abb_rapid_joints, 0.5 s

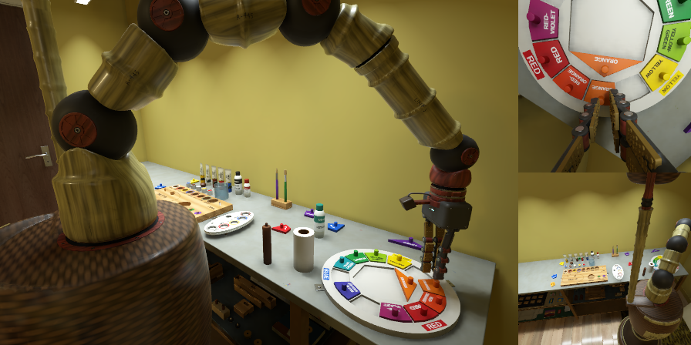R joints 29 42 32 61 0 44 10, 651 -335 64, 0 0 -100, 63 78 0, 15. Torso joints 337. Base. Camera 18 -541 446, 54 80 -25, 82 -56 -3
MoveAbsJ [28.6,42.4,31.5,61.3,0.4,44.3,10.2], vmax, fine, tool0;
g_MoveTo 15.4;
Set_torso [337.2];
Set_base [0.0,0.0,0.0];

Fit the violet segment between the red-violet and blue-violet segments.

MoveAbsJ [18.6,36.7,33.1,66.5,0.2,43.2,0.3], vmax, fine, tool0;
g_MoveTo 19.3;
